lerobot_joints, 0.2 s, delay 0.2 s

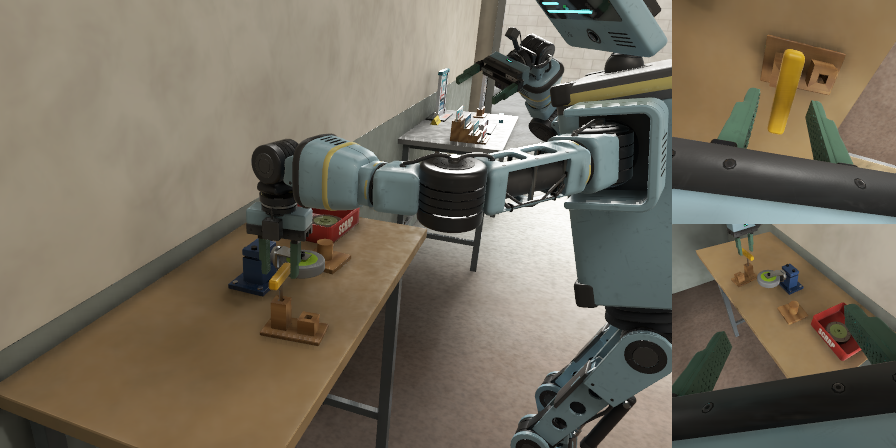R joints 84 39 -32 134 -98 72 3, 384 -55 416, 37 83 -41, 92 -27 28, 110. L joints 96 70 -79 70 -93 90 -70, 484 582 136, 0 -1 -100, -94 -34 0, 46. Torso joints 477. Base. Camera -107 1252 593, 53 -76 -38, -81 -58 3
{"right_j1.pos": 84.0, "right_j2.pos": 39.0, "right_j3.pos": -32.2, "right_j4.pos": 134.5, "right_j5.pos": -97.5, "right_j6.pos": 71.7, "right_j7.pos": 3.5, "right_grip.pos": 100, "left_j1.pos": 96.1, "left_j2.pos": 69.9, "left_j3.pos": -78.9, "left_j4.pos": 70.4, "left_j5.pos": -93.4, "left_j6.pos": 89.7, "left_j7.pos": -69.7, "left_grip.pos": 42, "t1.pos": 477.2, "forward.pos": 0.0, "left.pos": 0.0, "turn_left.pos": 0.0}

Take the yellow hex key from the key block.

{"right_j1.pos": 84.0, "right_j2.pos": 39.0, "right_j3.pos": -32.2, "right_j4.pos": 134.5, "right_j5.pos": -97.5, "right_j6.pos": 71.7, "right_j7.pos": 3.5, "right_grip.pos": 100, "left_j1.pos": 90.7, "left_j2.pos": 68.8, "left_j3.pos": -79.9, "left_j4.pos": 68.8, "left_j5.pos": -93.2, "left_j6.pos": 83.2, "left_j7.pos": -70.4, "left_grip.pos": 42, "t1.pos": 477.2, "forward.pos": 0.1, "left.pos": 0.1, "turn_left.pos": 0.0}
